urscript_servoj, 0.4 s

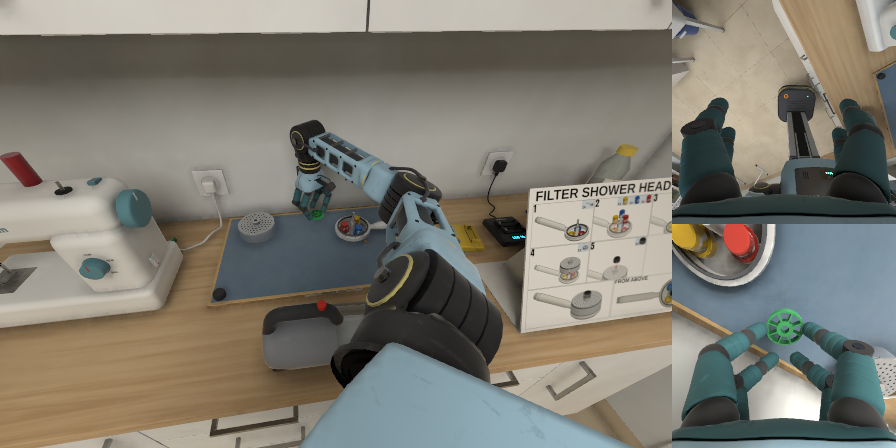R joints 33 73 -18 67 -110 98 93, 428 -611 64, 1 0 -100, 33 94 0, 35, tips 19 -25 131, 19 27 131, -19 14 129, -19 -14 129. L joints 139 6 -127 35 -39 115 -66, 519 147 431, 0 0 -100, 0 -100 0, 112, tips 19 66 131, 19 -66 131, -19 -66 131, -19 66 131. Torso joints 722. Base. Head -64 40. Camera 92 -79 532, 33 -69 -64, -90 -44 0
servoj([0.5782, 1.2707, -0.3168, 1.1698, -1.9161, 1.7128, 1.6150]) # right
rq_move(175) # right
set_thumb([0.019, -0.025, 0.131]) # right
set_index([0.019, 0.027, 0.131]) # right
set_middle([-0.019, 0.014, 0.129]) # right
set_ring([-0.019, -0.014, 0.129]) # right
servoj([2.4223, 0.1007, -2.2243, 0.6082, -0.6775, 2.0031, -1.1518]) # left
rq_move(0) # left
set_thumb([0.019, 0.066, 0.131]) # left
set_index([0.019, -0.066, 0.131]) # left
set_middle([-0.019, -0.066, 0.131]) # left
set_ring([-0.019, 0.066, 0.131]) # left
set_torso([0.722])
set_base([0.000, 0.000, 0.0000])
set_head([-1.1170, 0.6955])

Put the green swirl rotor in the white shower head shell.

servoj([0.3378, 1.8541, -0.6007, 1.4462, -1.2628, 1.3605, 0.9598]) # right
rq_move(207) # right
set_thumb([0.019, -0.022, 0.131]) # right
set_index([0.019, 0.021, 0.130]) # right
set_middle([-0.019, 0.017, 0.130]) # right
set_ring([-0.019, -0.017, 0.130]) # right
servoj([2.4205, 0.0956, -2.2355, 0.5982, -0.6698, 2.0039, -1.1592]) # left
set_base([0.000, 0.000, -0.0004])
set_head([-1.1149, 0.6950])
